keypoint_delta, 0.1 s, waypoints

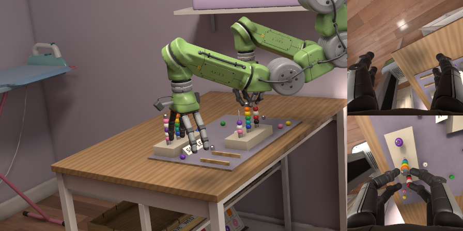R 214 527 1974, 1 100 0, -67 1 75, 19, tips 18 -17 146, 18 18 146, -18 16 145, -18 -16 145. L -14 519 1580, 1 100 0, -43 0 90, 126, tips 18 74 147, 18 -74 147, -18 -74 147, -18 74 147. Base. Camera 676, -3 27 96, 99 11 0

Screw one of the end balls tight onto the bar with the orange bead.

R498499502507499501492499498t500500500i500501500m500502501r500498501 L501500500499499501498501501 B500500500
